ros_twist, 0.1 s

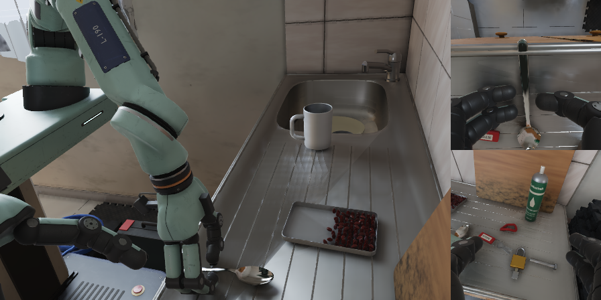R 636 -419 175, 81 7 -59, 15 -99 9, 132, tips 0 -78 177, 15 76 178, -15 76 178. L 653 -207 7, 17 1 -99, -4 100 0, 24, tips 0 25 158, 15 -22 160, -15 -22 160. Camera 865 -605 469, -32 82 -47, 94 31 -11

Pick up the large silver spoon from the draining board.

right_twist: {linear: {x: 0.000, y: 0.000, z: 0.000}, angular: {x: 0.00, y: 0.00, z: 0.00}}
right_gripper: {position: 0.132}
right_thumb: {thumb_x: 0.000, thumb_y: 0.000, thumb_z: 0.000}
right_index: {index_x: 0.000, index_y: 0.000, index_z: 0.000}
right_middle: {middle_x: 0.000, middle_y: 0.000, middle_z: 0.000}
left_twist: {linear: {x: 0.000, y: 0.000, z: 0.000}, angular: {x: 0.00, y: 0.00, z: 0.00}}
left_gripper: {position: 0.020}
left_thumb: {thumb_x: 0.000, thumb_y: -0.041, thumb_z: 0.002}
left_index: {index_x: 0.000, index_y: 0.037, index_z: -0.002}
left_middle: {middle_x: 0.000, middle_y: 0.037, middle_z: -0.002}
